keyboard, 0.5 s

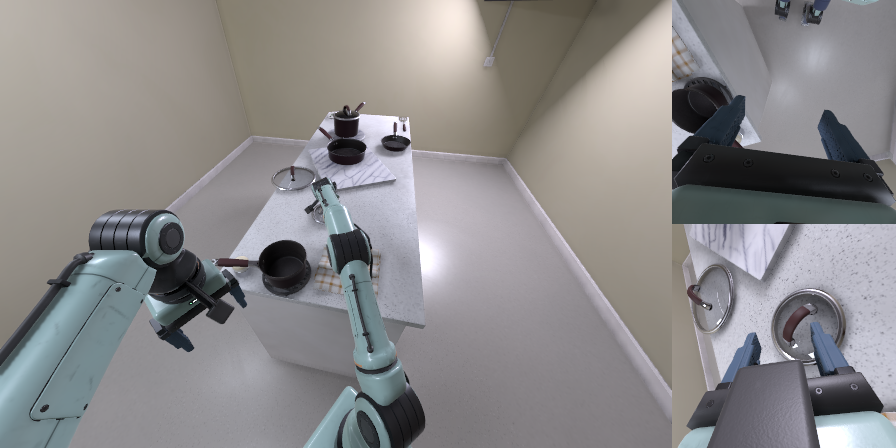R -36 591 777, 3 70 71, 82 39 -42, 66. L -224 414 176, 0 100 0, -67 0 -75, 94. Camera 1623, 0 69 72, 100 0 0

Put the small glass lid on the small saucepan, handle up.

R> d3 w6 i1 q2 l1
